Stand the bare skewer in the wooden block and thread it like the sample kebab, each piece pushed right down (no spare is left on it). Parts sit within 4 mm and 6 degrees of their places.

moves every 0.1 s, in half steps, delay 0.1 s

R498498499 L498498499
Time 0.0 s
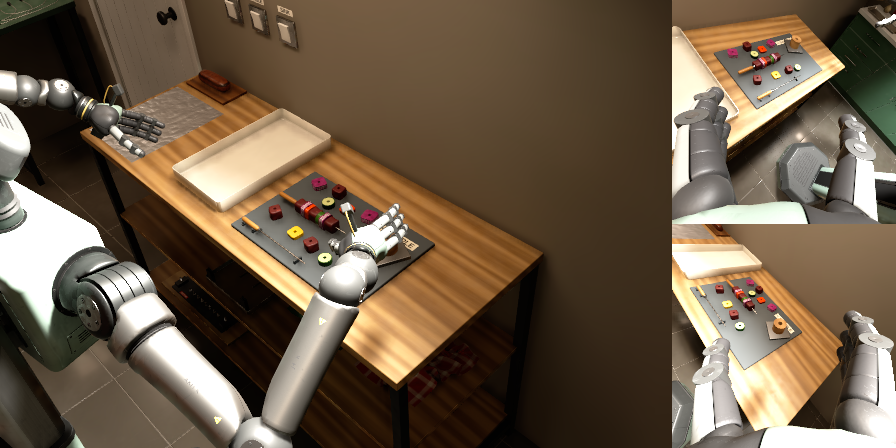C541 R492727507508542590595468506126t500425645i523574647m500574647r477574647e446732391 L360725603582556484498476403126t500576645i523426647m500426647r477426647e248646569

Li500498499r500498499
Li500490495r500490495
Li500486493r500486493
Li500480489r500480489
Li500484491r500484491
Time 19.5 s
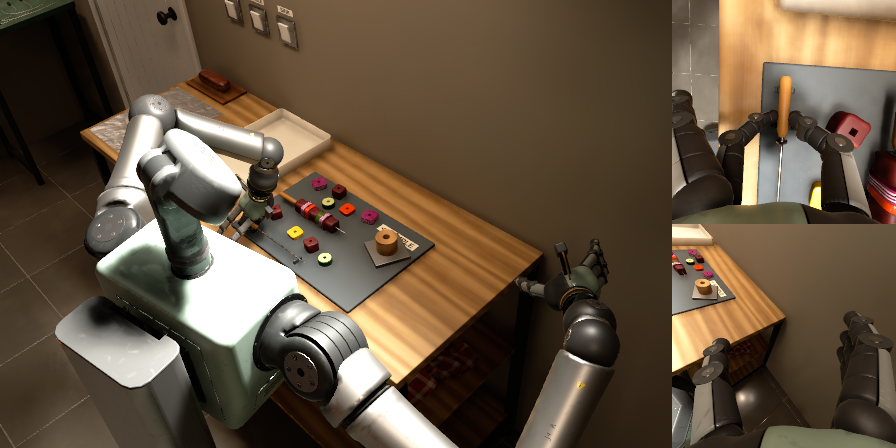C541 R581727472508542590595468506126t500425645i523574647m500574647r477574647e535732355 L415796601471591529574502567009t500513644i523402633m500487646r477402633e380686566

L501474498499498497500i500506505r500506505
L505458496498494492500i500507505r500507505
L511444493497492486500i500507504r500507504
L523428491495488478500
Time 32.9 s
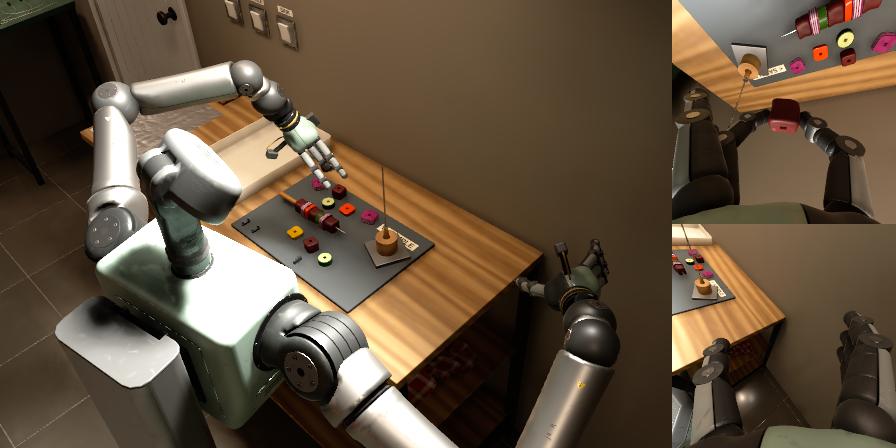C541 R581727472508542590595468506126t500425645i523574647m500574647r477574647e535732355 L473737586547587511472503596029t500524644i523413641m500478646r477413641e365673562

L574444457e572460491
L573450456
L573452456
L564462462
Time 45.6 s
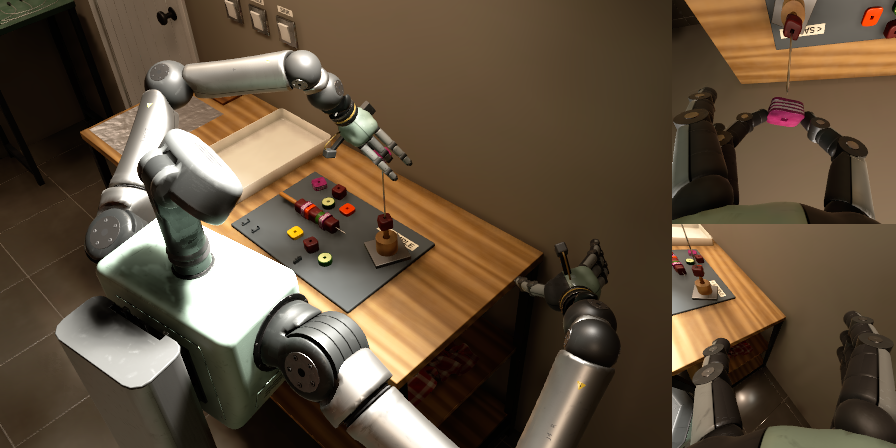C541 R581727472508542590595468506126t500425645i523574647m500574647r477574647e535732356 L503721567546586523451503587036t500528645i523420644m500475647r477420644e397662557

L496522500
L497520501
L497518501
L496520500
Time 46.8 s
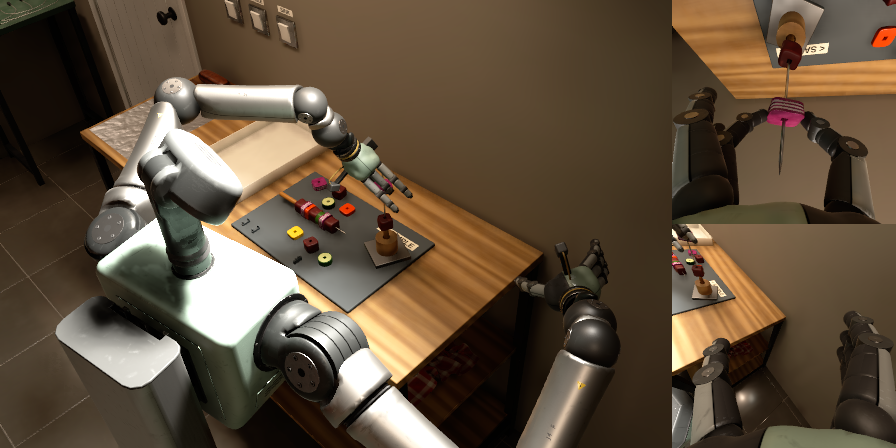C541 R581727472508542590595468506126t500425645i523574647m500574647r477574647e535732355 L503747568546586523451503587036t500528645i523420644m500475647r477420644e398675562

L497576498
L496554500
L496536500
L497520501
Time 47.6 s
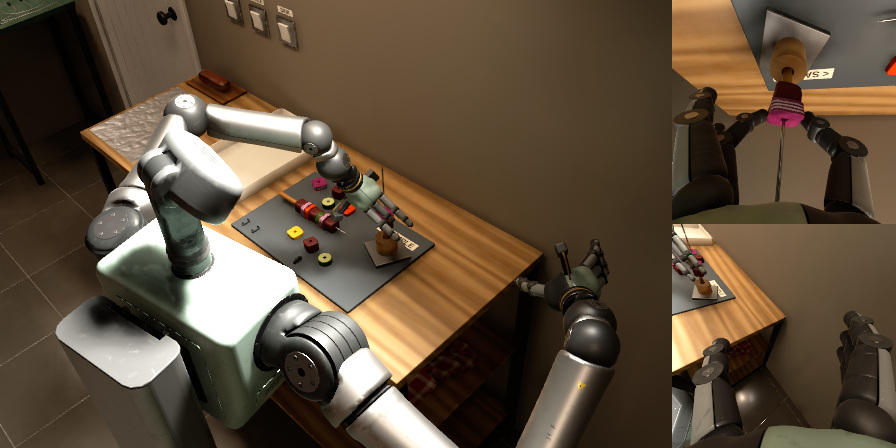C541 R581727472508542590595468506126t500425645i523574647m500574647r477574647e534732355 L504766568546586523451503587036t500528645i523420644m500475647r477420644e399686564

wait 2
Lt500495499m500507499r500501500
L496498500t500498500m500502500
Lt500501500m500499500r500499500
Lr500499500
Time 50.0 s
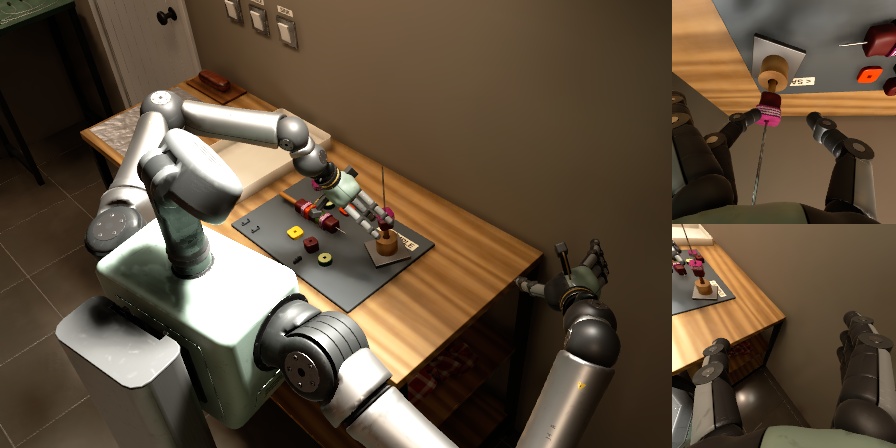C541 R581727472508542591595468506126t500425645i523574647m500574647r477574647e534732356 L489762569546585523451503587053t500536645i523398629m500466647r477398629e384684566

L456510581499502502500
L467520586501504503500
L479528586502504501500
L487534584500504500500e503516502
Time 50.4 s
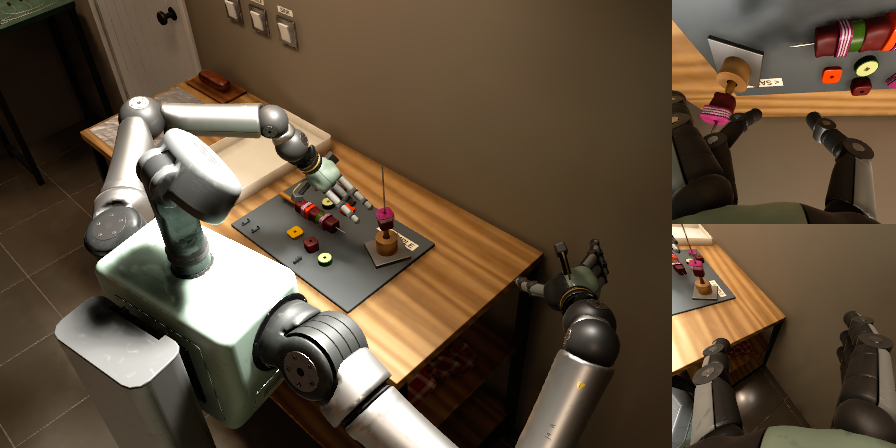C541 R581727472508542590595468506126t500425645i523574647m500574647r477574647e534732355 L479765587546586522452503588052t500536645i523398629m500466647r477398629e374687566

L490544579500504500500e517520503
L497552572e526530504
L500558559501502498500e528532504
L501554543
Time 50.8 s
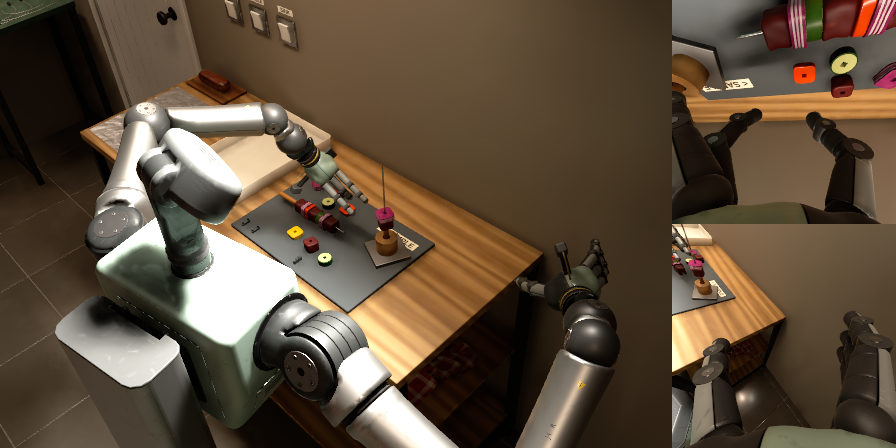C541 R581727472508542590595468506126t500425645i523574647m500574647r477574647e534732355 L478774604546586521454503589051t500536645i523398629m500466647r477398629e376692567

L500544526
L500530512
L498520503
L498510499
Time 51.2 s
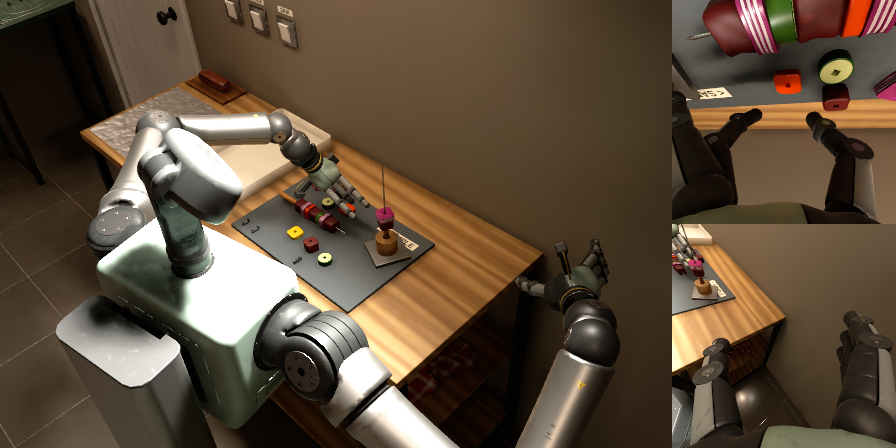C541 R581727472508542590595468506126t500425645i523574647m500574647r477574647e534732355 L479785611547586520455503589051t500536645i523398629m500466647r477398629e380697567

hold
hold
L498498499
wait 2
L498514499
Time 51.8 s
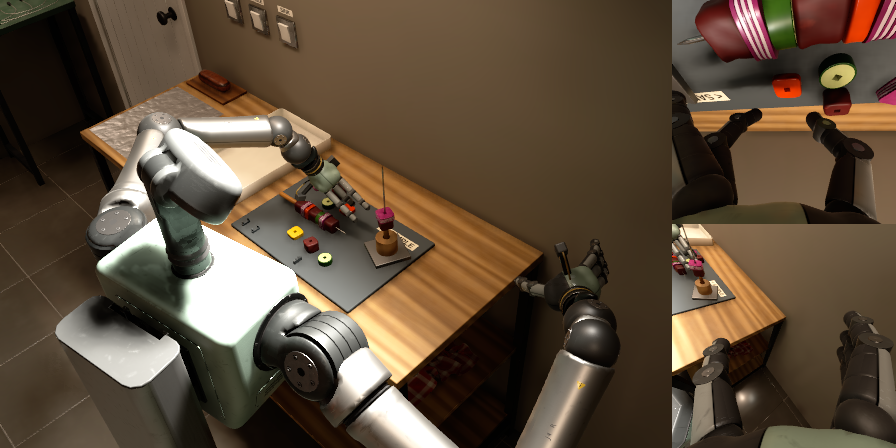C541 R581727472508542590595468506126t500425645i523574647m500574647r477574647e534732355 L479786611547586521455503589051t500536645i523398629m500466647r477398629e380698567

L498530499
L497538498
L496536500
L497526501
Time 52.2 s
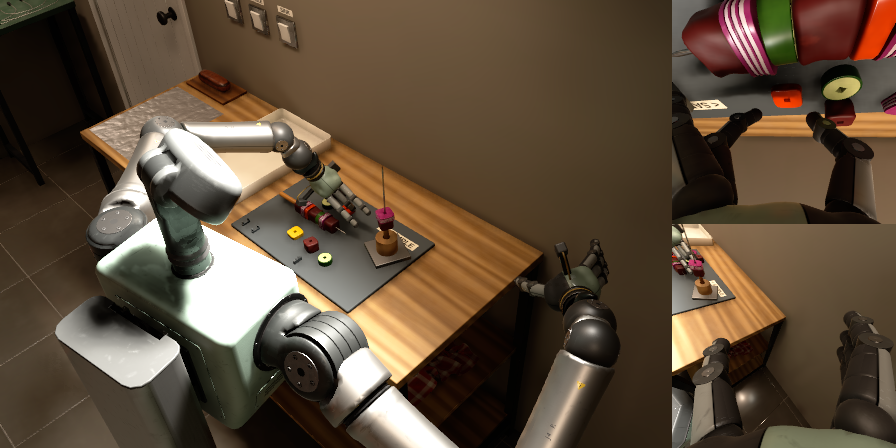C541 R581727472508542590595468506126t500425645i523574647m500574647r477574647e534732355 L479792611547586520455503589051t500536645i523398629m500466647r477398629e382701567

L497520498t500498500m500502500
L498508499t500495500m500506500
L498504499t500491500
Lt500495500m500505500
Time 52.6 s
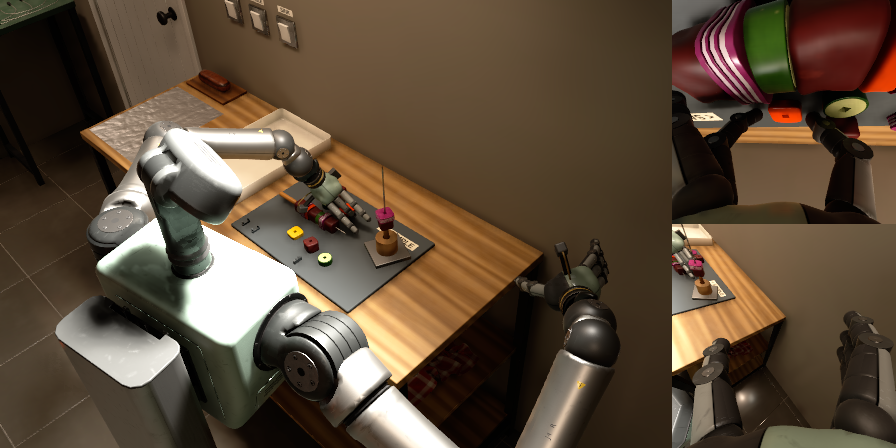C541 R581727472508542590595468506126t500425645i523574647m500574647r477574647e534732355 L479796611547586521455503589049t500534645i523398629m500468647r477398629e382704567

Lt500495500m500506500
Lt500495500m500505500
Lt500496499i500501501m500505499r500501501
Lt500493498i500506505m500509497r500505505
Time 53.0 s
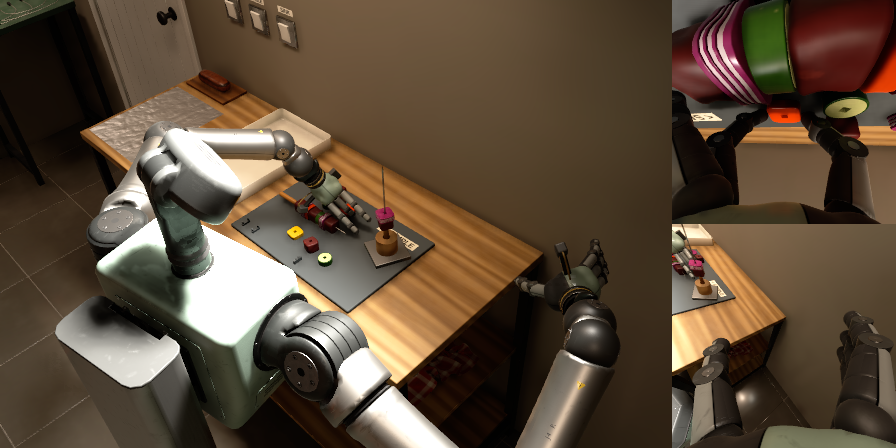C541 R581727472508542590595468506126t500425645i523574647m500574647r477574647e534732355 L479796611547586521455503589037t500529645i523398629m500474647r477398629e383704567

Lt500493498m500510497r500506505
Lt500495499i500506505m500506498r500506505
Lt500497499i500506505m500503499r500506505
Li500507505r500506504
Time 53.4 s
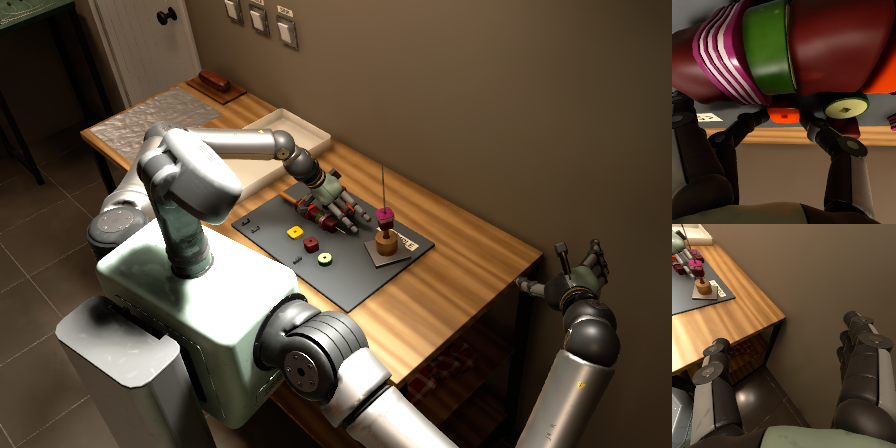C541 R581727472508542590595468506126t500425645i523574647m500574647r477574647e534732355 L479796611547586521455503589034t500527645i523403634m500476646r477403634e383704567

L496486500i500504503r500504503
L497470498i500501500r500501500
L497448498500502500500i500501500m500504499r500501500e496468502
L496430495500504500500
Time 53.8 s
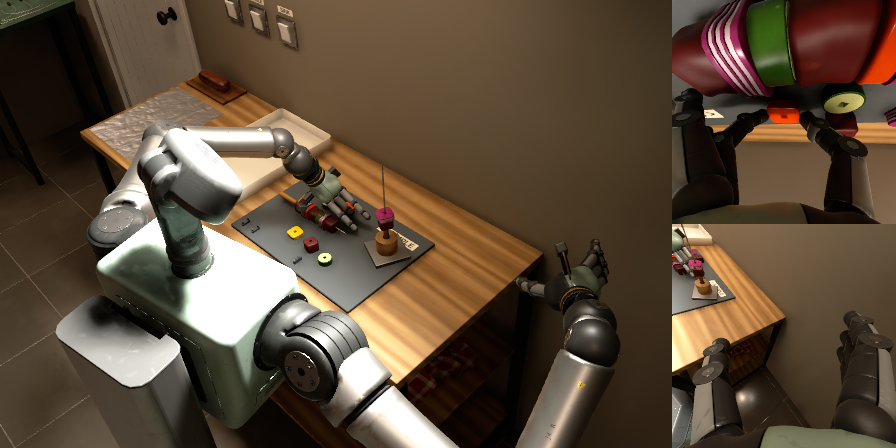C541 R581727472508542590595468506126t500425645i523574647m500574647r477574647e534732355 L479794611547586521455503589035t500527645i523408638m500475646r477408638e382702567

L496412491500508500500
L496402483500510500500
L497396479500510500500
L500398474500512500500i500500501m500505499r500501501
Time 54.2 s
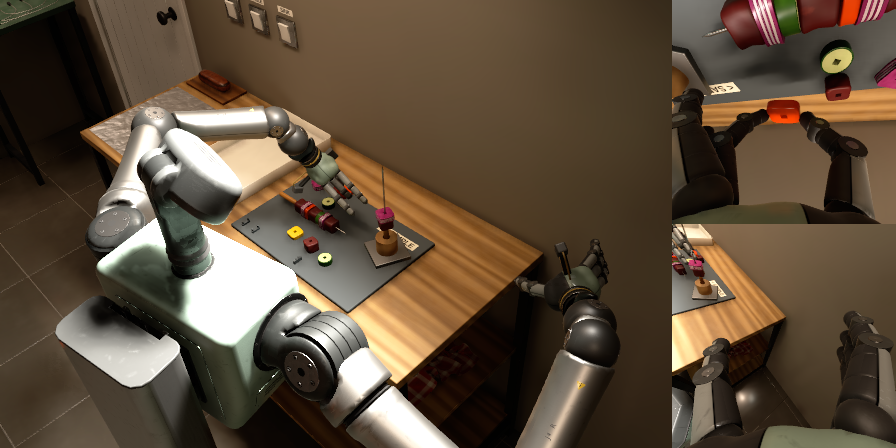C541 R581727472508542590595468506126t500425645i523574647m500574647r477574647e534732355 L479776609548586518460503591035t500527645i523410638m500475646r477409638e377693567

L508398469500514500500t500496499i500502501m500506498r500502502e495448492
L511404464499514502500i500504503m500507498r500504503e501448491
L517404459499514502500i500502501m500506499e508452491
L522408455500516500500t500498500i500501501m500504500r500502501e511456490
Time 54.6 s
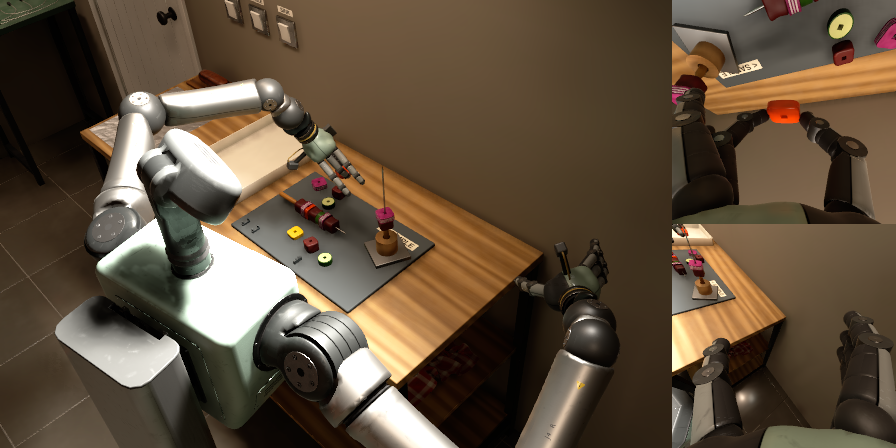C541 R581727472508542590595468506126t500425645i523574647m500574647r477574647e535732355 L480754602549586514469502595034t500527645i523411639m500475646r477411639e375682565

L525414452500516500500i500499499r500499499
L530416448500516500500m500504499
L538420444498516499500t500496500i500498499m500505499r500497498
L543426440498516499500
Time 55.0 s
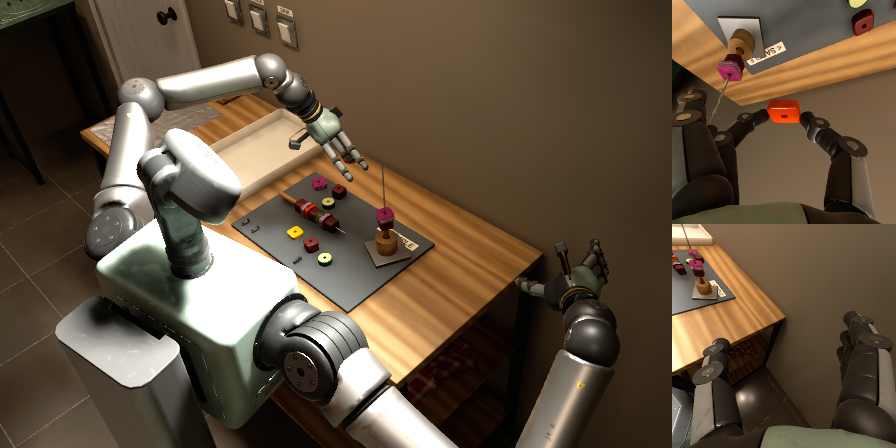C541 R581727472508542590595468506126t500425645i523574647m500574647r477574647e535732355 L486735592550586509480502598035t500528645i523412640m500475647r477412640e378673563

L548436436500514500500
L550448432500514500500
L544466438500512500500t500496499i500499499e542474486
L537482450500510500500
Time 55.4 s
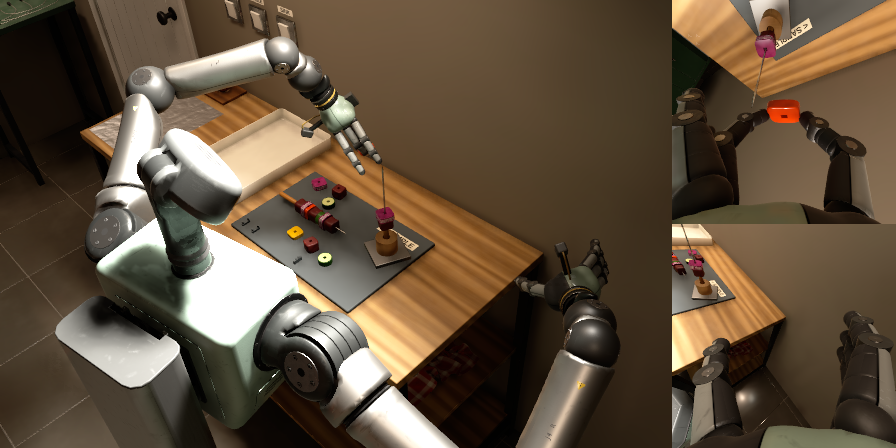C541 R581727472508542590595468506126t500425645i523574647m500574647r477574647e535732355 L496722578551586503491502600034t500527645i523409639m500475647r477410639e386666560

L524496463500506500500
L514504474498504499500
L507504485
L500502493
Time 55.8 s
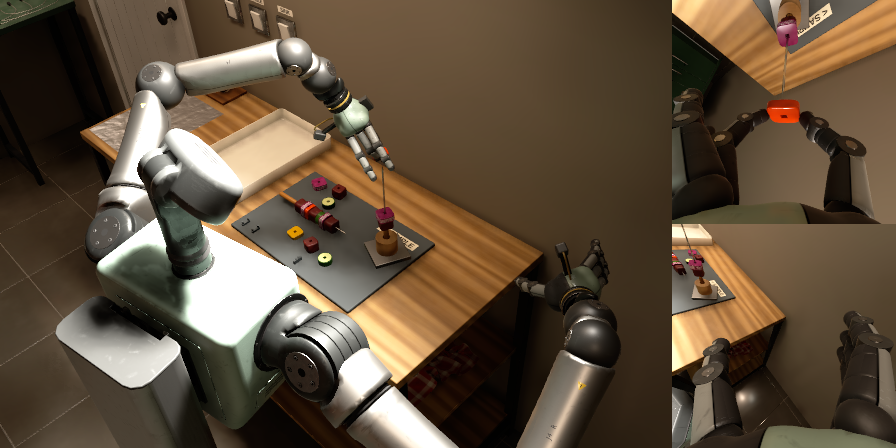C541 R581727472508542590595468506126t500425645i523574647m500574647r477574647e534732355 L503720569551586500497502600034t500527645i523409638m500475647r477410639e392663559

L498500496
hold
hold
hold
L494510501
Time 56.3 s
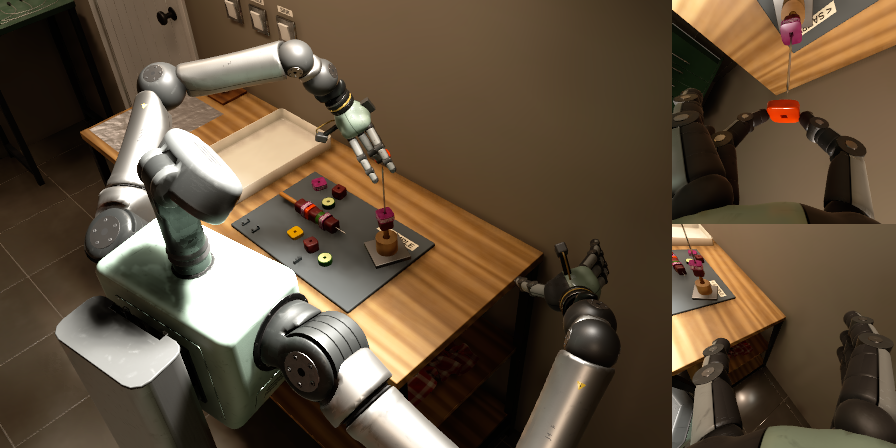C541 R581727472508542590595468506126t500425645i523574647m500574647r477574647e534732355 L504721568551586499497503600034t500527645i523408638m500475647r477410639e392664559

L493520500
L493524500
L496520502
L497518501
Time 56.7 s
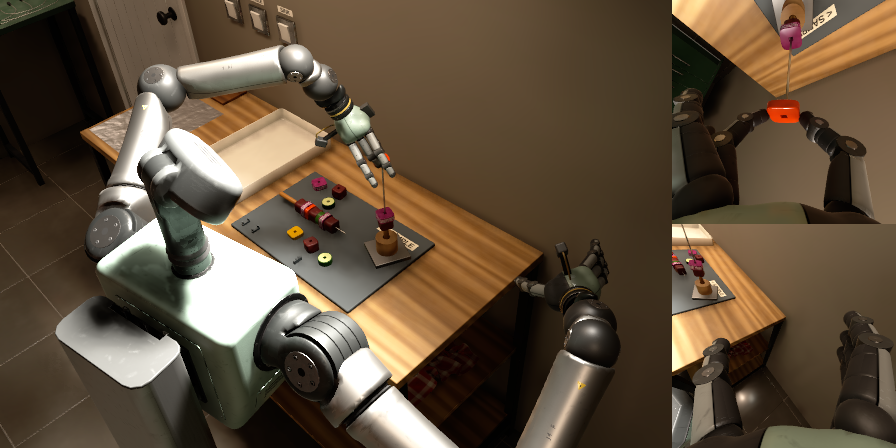C541 R581727472508542590595468506126t500425645i523574647m500574647r477574647e534732355 L503725568551586499497503600034t500527645i523408638m500475647r477410639e391666560

L497520498
L496524500
L497532501
L497542501
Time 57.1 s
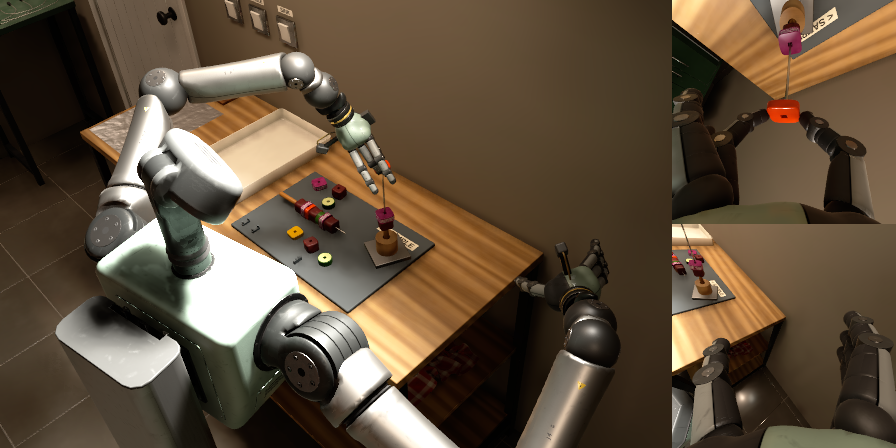C541 R581727472508542590595468506126t500425645i523574647m500574647r477574647e534732355 L503729568551586499497503600034t500527645i523408638m500475647r477410639e391668561

L496552500
L496564500e505526508
L496576500
L498578499
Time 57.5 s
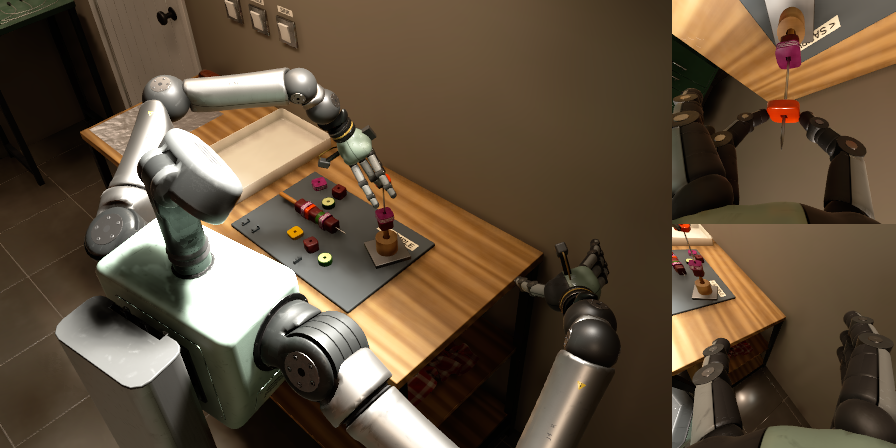C541 R581727472508542590595468506126t500425645i523574647m500574647r477574647e534732355 L503741568551586499497503600034t500527645i523408638m500475647r477410639e391674562

L497580501
L497564501
L496548500
L496532500
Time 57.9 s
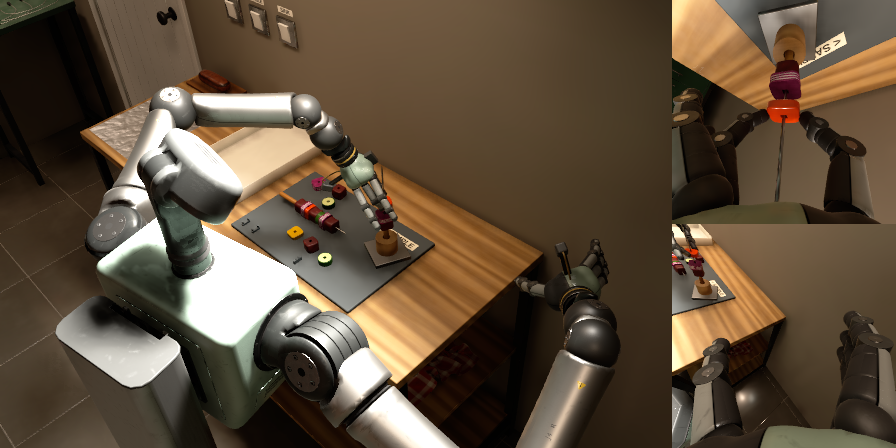C541 R581727472508542590595468506126t500425645i523574647m500574647r477574647e535732355 L504757568551586499497503600034t500527645i523408638m500475647r477410639e392682564

L496518500
L496510500502500501500
hold
hold
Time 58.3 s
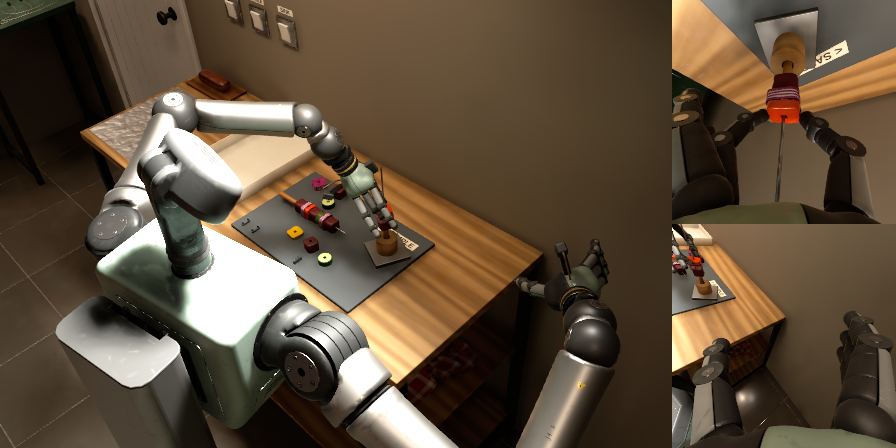C541 R581727472508542590595468506126t500425645i523574647m500574647r477574647e534732355 L503763568551586499497503600034t500527645i523408638m500475647r477410639e393685565

Lt500497499i500501500m500504499
L498498499t500499500i500501500m500501500
Lt500501500i500499500m500499500
Li500499500
Lt500501500m500499500
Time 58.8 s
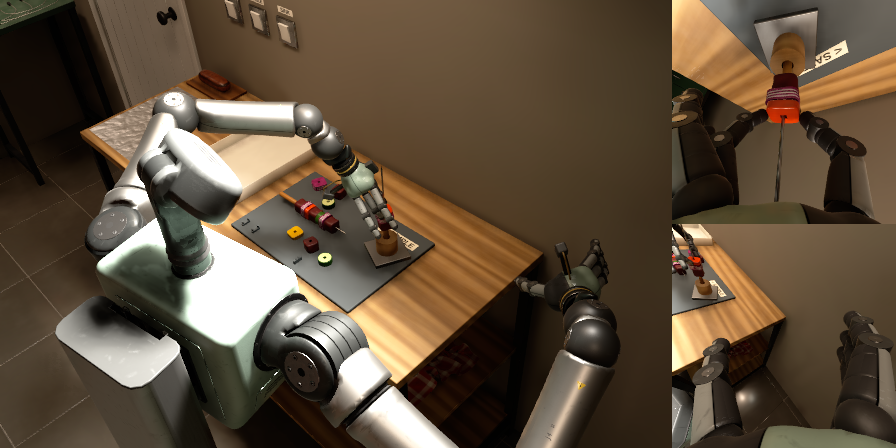C541 R581727472508542590595468506126t500425645i523574647m500574647r477574647e534732355 L503763568550586500497502600036t500528645i523408637m500474647r477410639e393685565

Lt500502500m500499500
Lt500504500m500497500
Lt500507500i500496497m500494500r500496497
Li500493494m500494500r500492494
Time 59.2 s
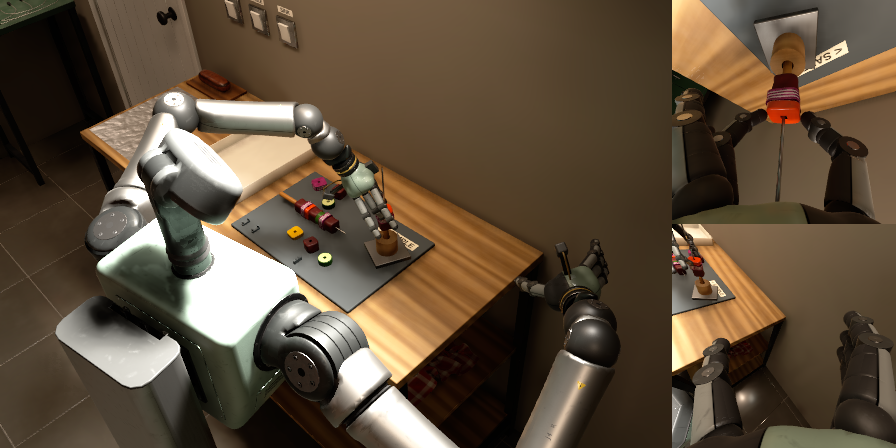C541 R581727472508542590595468506126t500425645i523574647m500574647r477574647e534732355 L503763568550586500497502600040t500530645i523409638m500472647r477410638e393685565

Li500491493r500491493
L490496501i500493494r500492494
L476494501i500495496
L460488508501496498500r500496497
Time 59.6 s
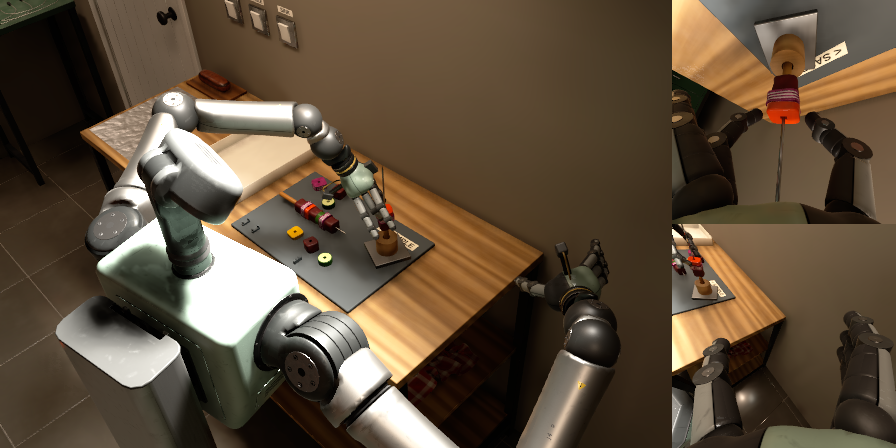C541 R581727472508542590595468506126t500425645i523574647m500574647r477574647e534732355 L501762568550586500497502600050t500535645i523400631m500467647r477400631e391685565

L447484516501492498500i500498498e451488502
L439482533500488500500
L436484552498482499500
L439490570498476499500t500497499m500504499
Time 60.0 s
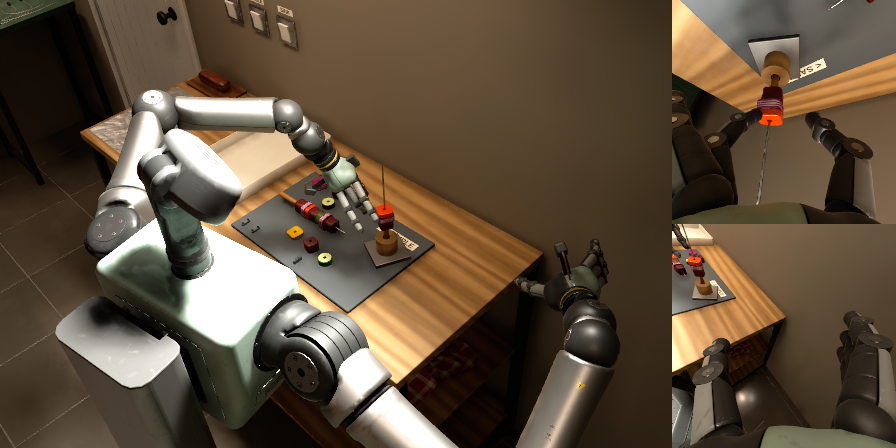C541 R581727472508542590595468506126t500425645i523574647m500574647r477574647e535732356 L491759574551586504490502599050t500535645i523398629m500467647r477398629e382683565

L448496578500474500500t500494499i500503503m500509498r500504503
L458504585500474500500t500498500i500499500m500502500r500500501
L467512586500474500500m500499500r500499499
L473518584500472500500t500502500i500499499m500496501e506506502
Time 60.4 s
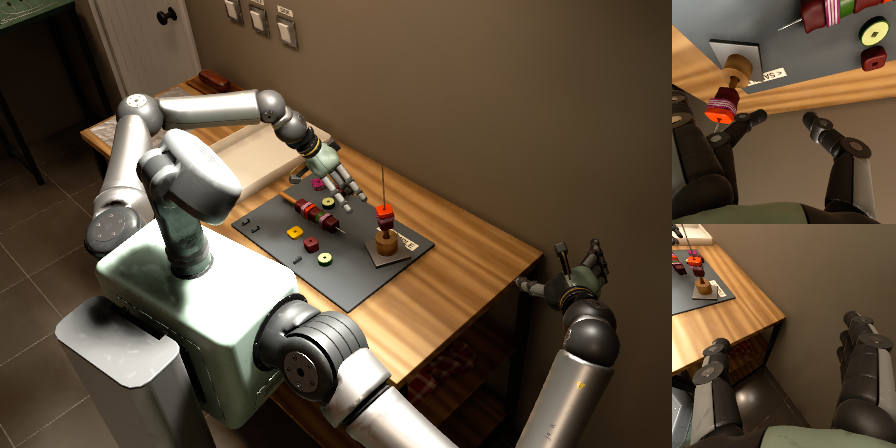C541 R581727472508542590595468506126t500425645i523574647m500574647r477574647e535732355 L480760595550586514468503595043t500532645i523397629m500471646r477399630e373685566

L475524584500472500500t500501500
L478530583502472501500i500499499
L482540581503472499500
L485546576501472498500i500497497
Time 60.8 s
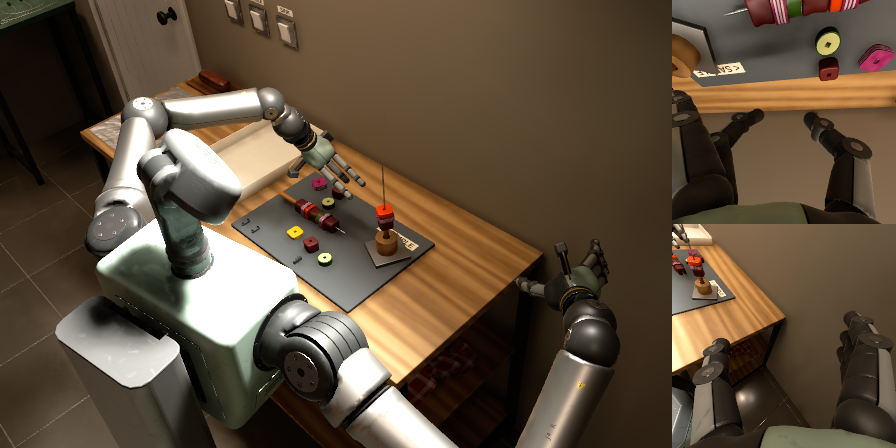C541 R581727472508542590595468506126t500425645i523574647m500574647r477574647e535732356 L477765611546586523451503587046t500533645i523400631m500469647r477397629e375687566

L486554571500470500500
L489554559501474498500
L492550542503478499500
L496540526503484499500
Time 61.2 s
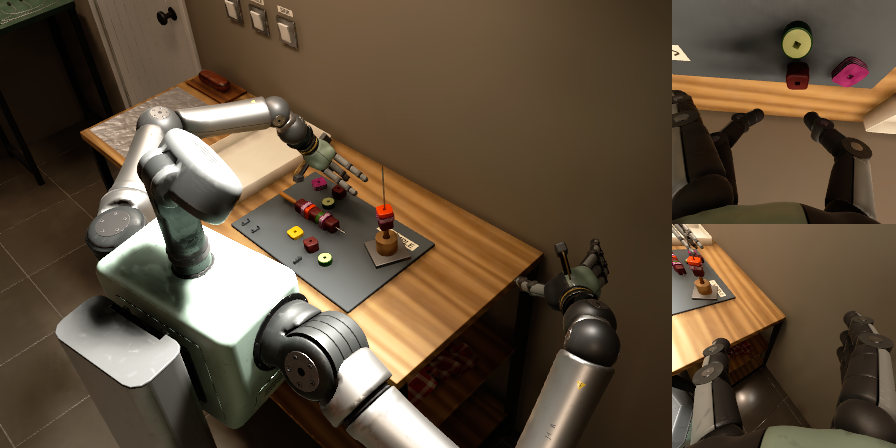C541 R581727472508542590595468506126t500425645i523574647m500574647r477574647e535732355 L474778626541586531435504575046t500533645i523400631m500469647r477397629e381694567

L494530513500488500500
L495520504500494500500
L497510501
L497504501500498500500
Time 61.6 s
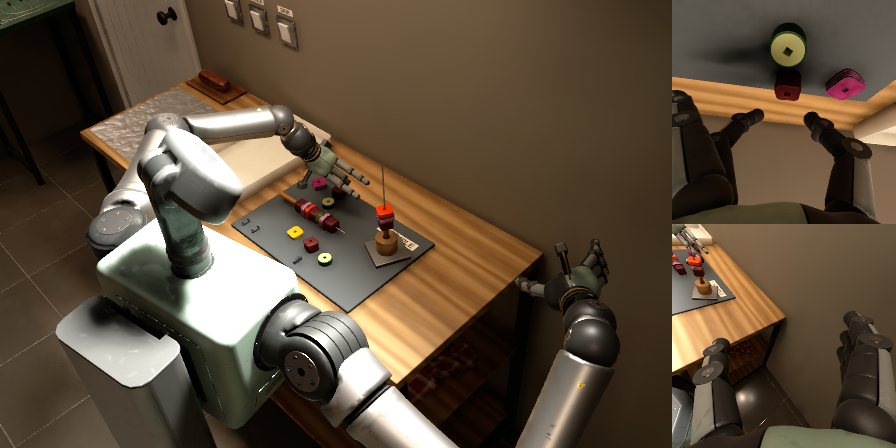C541 R581727472508542590595468506126t500425645i523574647m500574647r477574647e534732355 L474784629538586534429503571046t500533645i523400631m500469647r477397629e384698567

hold
hold
hold
L498514499501498498500
L498530499501496498500e513512501
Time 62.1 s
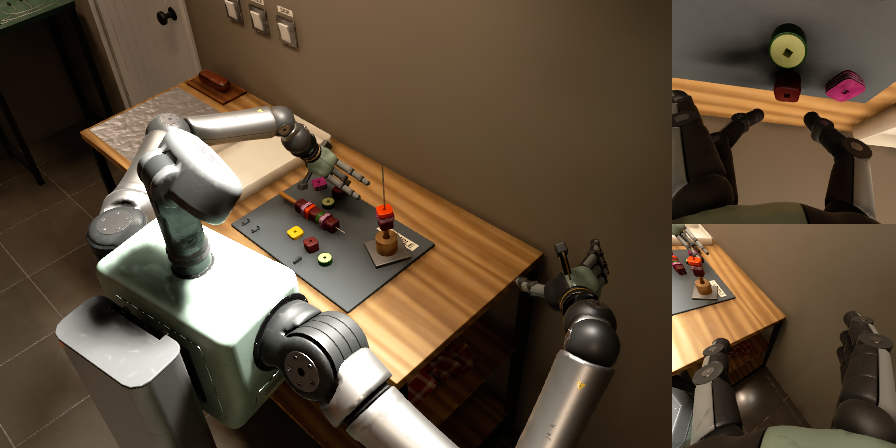C541 R581727472508542590595468506126t500425645i523574647m500574647r477574647e534732355 L474784629538586534429503570046t500533645i523400631m500469647r477397629e385699567

L497538498500494500500
L498534499500494500500
L498528499
L498520499t500498500i500498498m500502500
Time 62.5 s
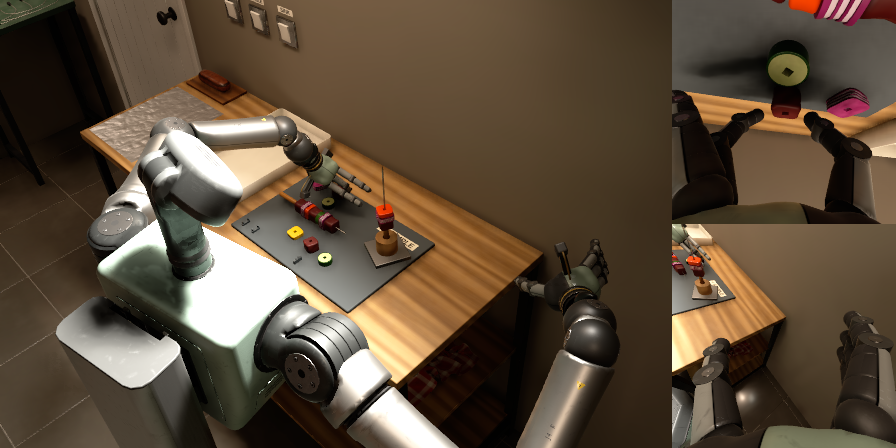C541 R581727472508542590595468506126t500425645i523574647m500574647r477574647e535733356 L474792629537586536426504567046t500533645i523400631m500469647r477397629e387702567

L497510498t500495500m500505500
L497504498t500492500m500509500
Lt500495500m500505500
Lt500495500m500505500
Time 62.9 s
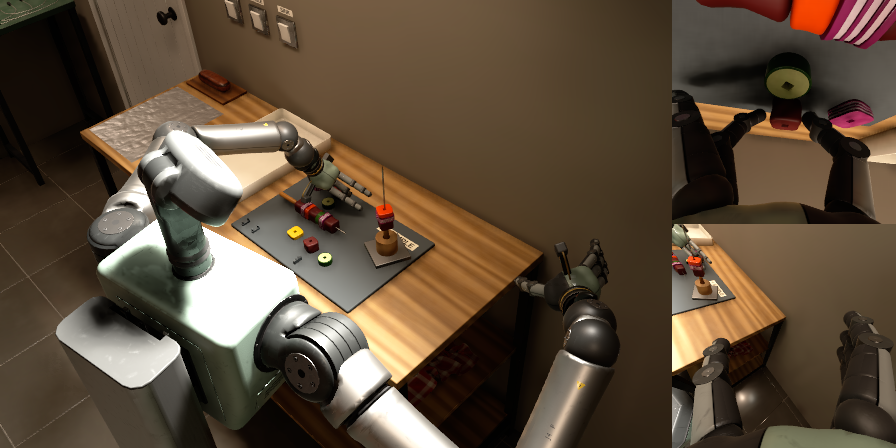C541 R581727472508542590595468506126t500425645i523574647m500574647r477574647e535733356 L474795629537586536426504567039t500530645i523400632m500473647r477397629e387704567

Lt500498500m500501500
Lt500497499i500498498m500506498r500502502
Lt500494498i500501501m500510497r500505505
Li500505504r500506505
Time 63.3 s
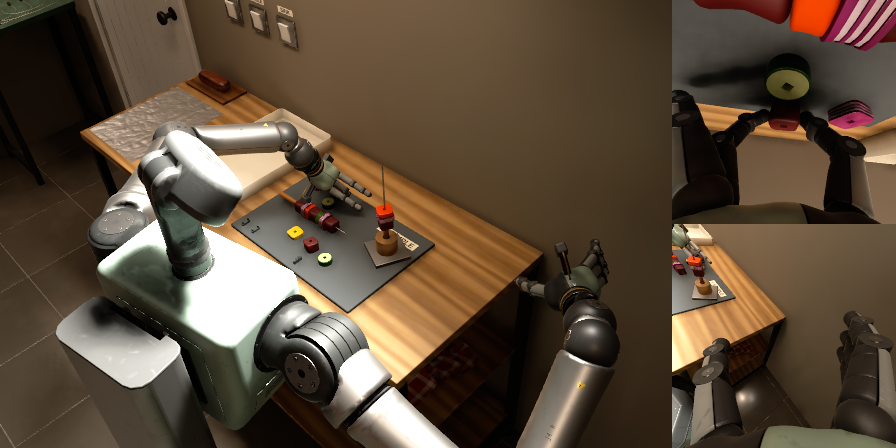C541 R581727472508542590595468506126t500425645i523574647m500574647r477574647e535733356 L474795629537586536426504567031t500526645i523401632m500477646r477398630e388704567

Lt500494499i500507505r500506505
Lt500494499i500507505r500506505
L498496499i500507505m500508498r500506505
L498486499i500507504m500509498r500507505
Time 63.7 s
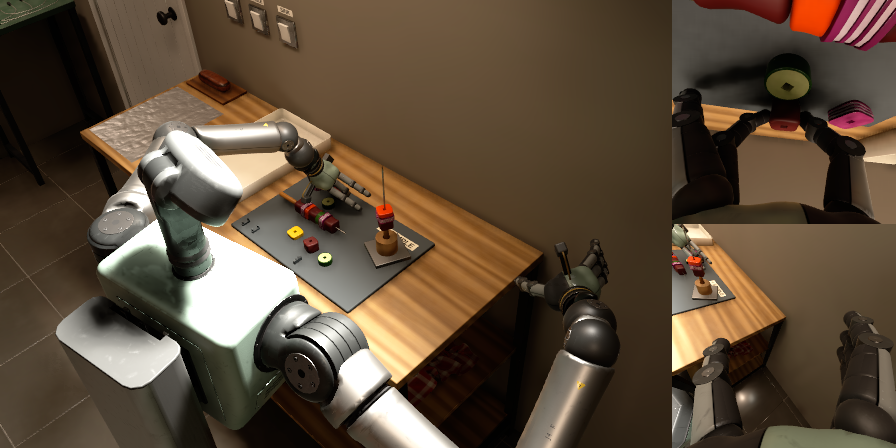C541 R581727472508542590595468506126t500425645i523574647m500574647r477574647e535733356 L474795629537586536426504567029t500525645i523408638m500478646r477405635e388704567

L498470499
L498450496500502500500
L499432490500506500500i500505503r500504502
L502416482500510500500i500506503r500504502
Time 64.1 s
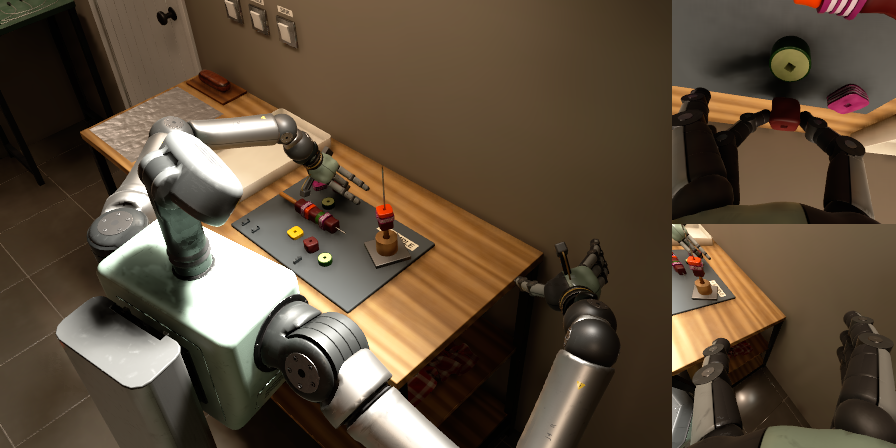C541 R581727472508542590595468506126t500425645i523574647m500574647r477574647e535733356 L474787628537586536427503568029t500525645i523415641m500478646r477411640e386701567

L507408474500512500500r500505503
L511404467500514500500r500505503e488448497
L516408460500516500500i500503501e493448496
L519410455500516500500
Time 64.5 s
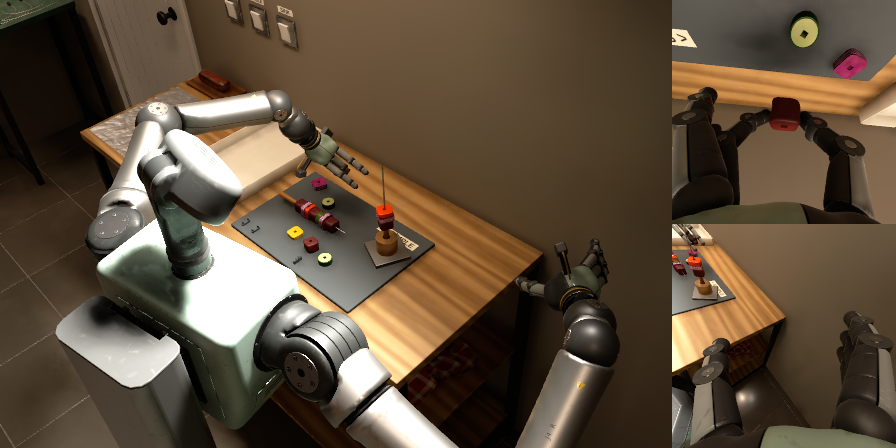C541 R581727472508542590595468506126t500425645i523574647m500574647r477574647e535732356 L477768622541585533434503575029t500525645i523420644m500478646r477417643e382691567

L519414451499516502500
L523414446497516501500
L526418441498518499500
L528422437500518500500
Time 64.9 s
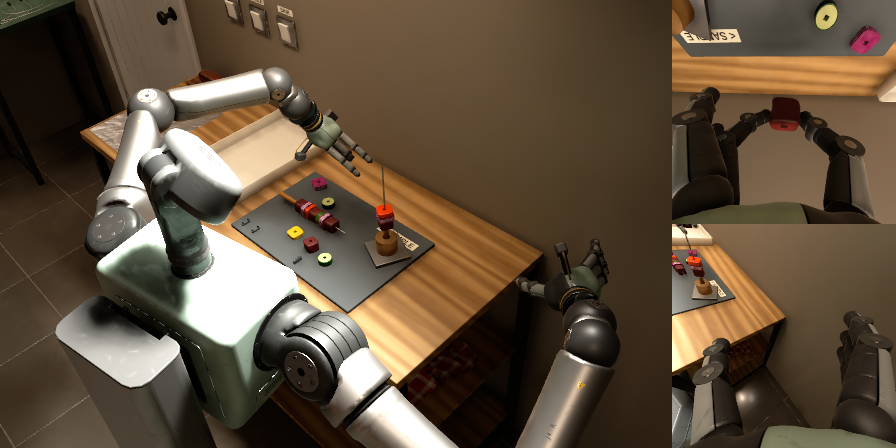C541 R581727472508542590595468506126t500425645i523574647m500574647r477574647e535732355 L481749611544586527443503582029t500525645i523422645m500478646r477418644e380682565

L529426435500516500500
L531432437500516500500e519460488
L534432431500516500500
L533436429500516500500
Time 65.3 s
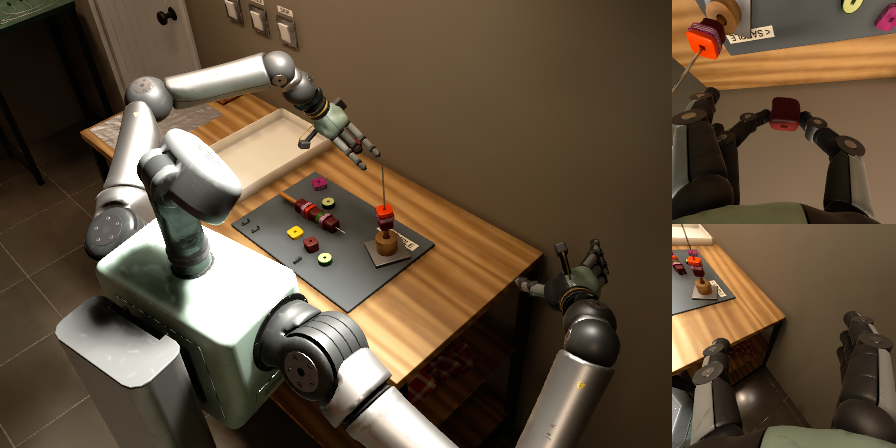C541 R581727472508542590595468506126t500425645i523574647m500574647r477574647e535732355 L489732595547586521455502590029t500525645i523422645m500478646r477418644e383671562

L536440428498516499500
L538446425498516499500
L538456425500516500500
L532468430500514500500
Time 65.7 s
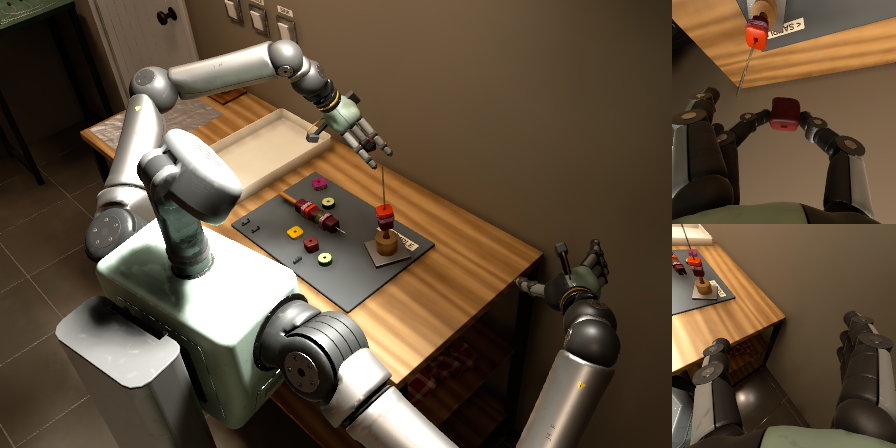C541 R581727472508542590595468506126t500425645i523574647m500574647r477574647e535732355 L497722580549586516465503594029t500525645i523422645m500478646r477418644e387667560

L528480440500512500500e528482489
L518494457500508500500
L511500471498504499500
L504504486498502499500
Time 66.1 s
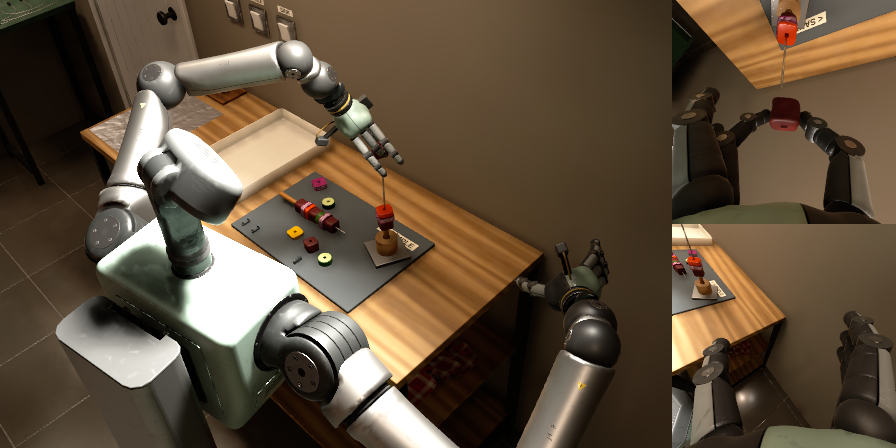C541 R581727472508542590595468506126t500425645i523574647m500574647r477574647e534732355 L503718569550586512472502596029t500525645i523422645m500478646r477418644e392663558

L500502493500502500500
hold
hold
hold
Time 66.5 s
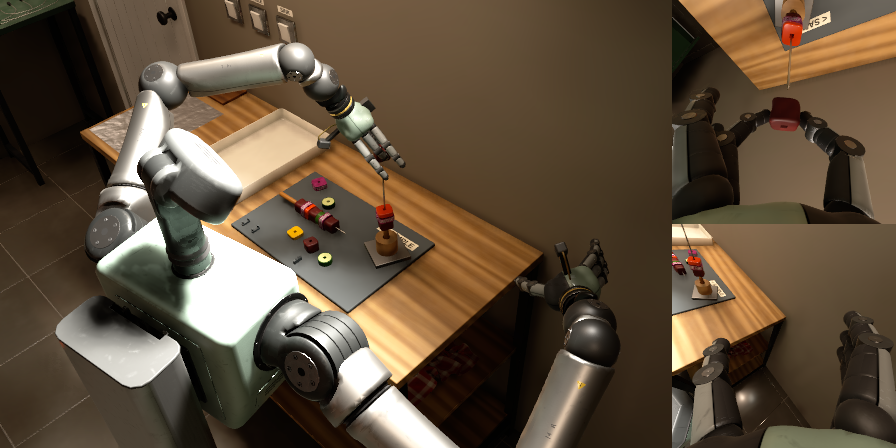C541 R581727472508542590595468506126t500425645i523574647m500574647r477574647e534732355 L504719567550586512473503596029t500525645i523422645m500478646r477418644e393663558

L494510501
L494522501
L494524501
L496520500
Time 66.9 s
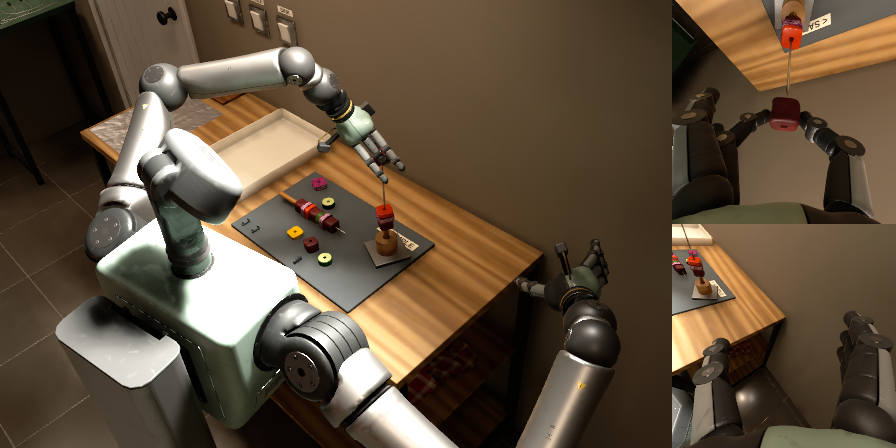C541 R581727472508542590595468506126t500425645i523574647m500574647r477574647e534732355 L503722567550586511473503596029t500525645i523422645m500478646r477418644e393664559

L497518498
L497520498
L496524500
L497530501
